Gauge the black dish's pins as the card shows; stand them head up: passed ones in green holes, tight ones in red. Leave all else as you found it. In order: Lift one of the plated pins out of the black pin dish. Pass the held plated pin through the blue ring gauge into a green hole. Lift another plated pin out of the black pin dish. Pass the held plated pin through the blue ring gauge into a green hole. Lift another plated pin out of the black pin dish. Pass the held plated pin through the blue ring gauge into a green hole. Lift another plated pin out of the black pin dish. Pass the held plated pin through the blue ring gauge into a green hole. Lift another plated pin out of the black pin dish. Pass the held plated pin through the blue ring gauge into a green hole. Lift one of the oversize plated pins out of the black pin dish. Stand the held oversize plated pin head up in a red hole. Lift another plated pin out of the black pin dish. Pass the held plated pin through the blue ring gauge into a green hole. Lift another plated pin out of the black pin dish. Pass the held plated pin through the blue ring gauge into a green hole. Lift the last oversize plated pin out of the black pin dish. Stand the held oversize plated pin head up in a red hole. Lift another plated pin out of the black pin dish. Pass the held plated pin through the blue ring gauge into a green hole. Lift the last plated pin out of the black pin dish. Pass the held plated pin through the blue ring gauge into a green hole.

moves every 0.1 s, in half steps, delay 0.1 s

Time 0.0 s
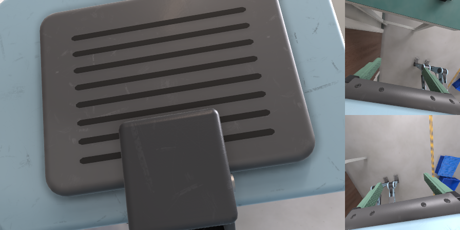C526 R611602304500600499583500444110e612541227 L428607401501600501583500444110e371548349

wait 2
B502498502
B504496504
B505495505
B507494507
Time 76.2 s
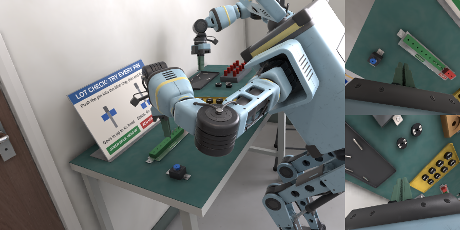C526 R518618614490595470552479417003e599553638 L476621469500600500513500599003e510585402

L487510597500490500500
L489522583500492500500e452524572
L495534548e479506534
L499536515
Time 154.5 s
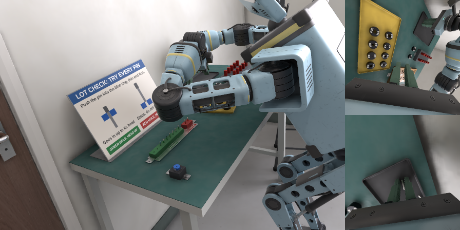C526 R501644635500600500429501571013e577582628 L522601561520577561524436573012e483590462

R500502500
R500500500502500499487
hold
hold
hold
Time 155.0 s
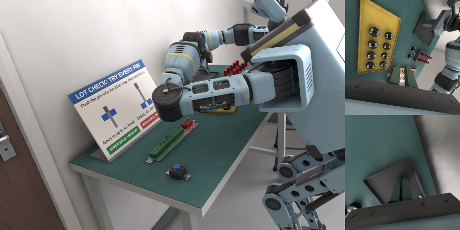C526 R501644635501600500429500571003e577582628 L522601561520577561524436573012e483590462

hold
hold
R500470500
R501438497498504501500
R506412487494516502500e513456506
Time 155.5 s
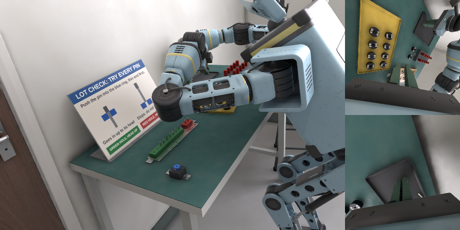C526 R501639635501600500429500571003e577581628 L521601561520577561524436573012e483590462

R512408473490532503500e521450512
R521428453482556504500e531466524
R526460437473574500500e537486530
R530476429468584498500e543494535
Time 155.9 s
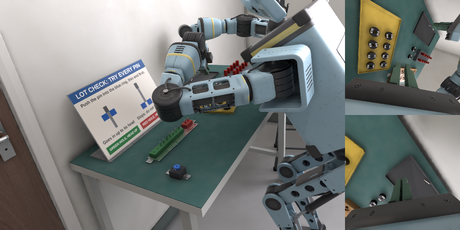C526 R504623627497600491455507589003e581572631 L522601561520577561524436573012e483590462

R529480428467586494500
R531480427465584488500
R530478429463582485500
R530478429464582480500e537498524
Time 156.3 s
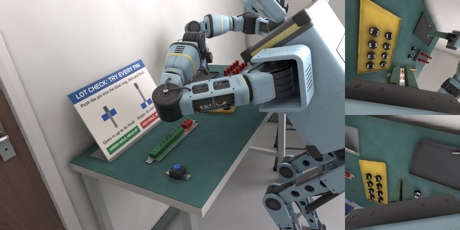C526 R510618612491595471516530594003e590572638 L522601561520577561524436573012e483590462

R530478429463580476500e536494522
R529478428460578473500e535494518 Le499498498
R530478429459576469500
R530476431459574465500
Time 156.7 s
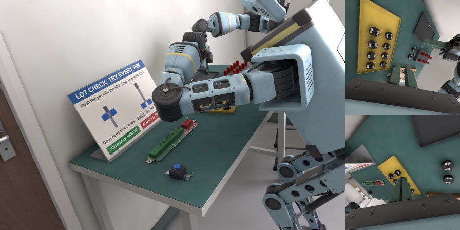C526 R516613597485587453569544557003e598571642 L522602561520577561524436573012e483589462

R530474431459572463500
R530476429457568459500e529496512
R530478429454564456500e526490508
R525486427456558455500e516494505
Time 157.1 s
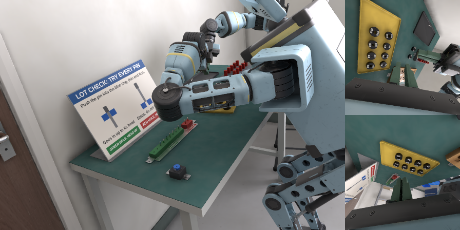C526 R523608581479575437596528501003e604571645 L522601561520577561524436573012e483589462

R518496425461550458500
R505512437477530474500
R495524458
R493518479497502499500
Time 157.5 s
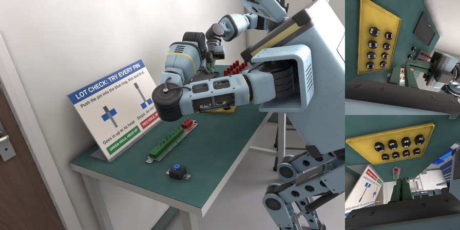C526 R526608567476565428595500469003e606570646 L522601561520577561524436573012e483589462

R498506494
hold
hold
L502510508
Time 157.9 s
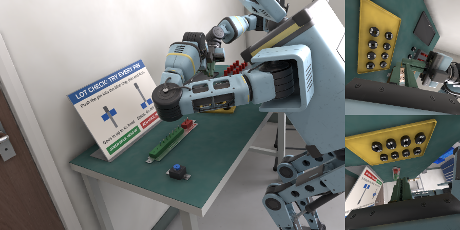C526 R525610565476564427595500468003e604571645 L522601561520577561524436573012e483589462

L504520513501500502500
L504516513
L502508508
hold
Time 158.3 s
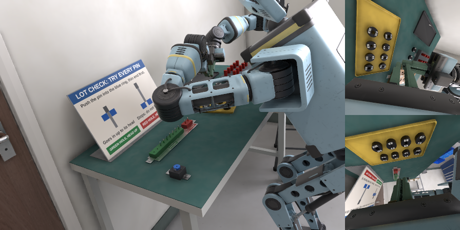C526 R525610565476564427595500468003e604571645 L522604564520577561525436573012e483590464

hold
L500500500500500500488
hold
hold
hold
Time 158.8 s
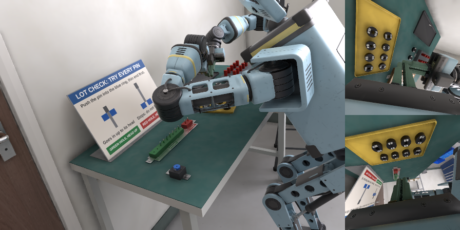C526 R525610565476564427595500468003e604571645 L522604564520577561524436573004e483591464

hold
hold
R500500500500500500510
hold
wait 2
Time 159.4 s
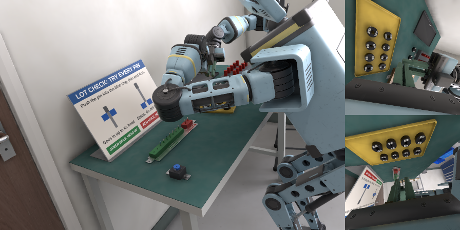C526 R525610565476564427595500468013e604571645 L522605564520577561524436573003e483591464

R501494515503498501500 L496490487498500501500
R502484544508494506500 L488472464
R495486575521486512505 L478470433494500500500
R481504599536476520500 L470488407486498502500
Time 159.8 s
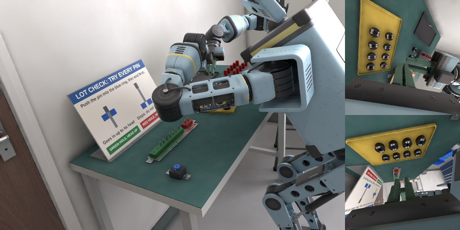C526 R525608570476566428595503470013e606571646 L521602560519577560525437573003e483589461

R469520613545466523509e494488496 L462506390482498504500
R467526618548462524500e485490492 L461514386480498504500
R467526618549458522504e480490490 L461516386480498504500
R467528618548456518500e475490487 L463516386480500504500
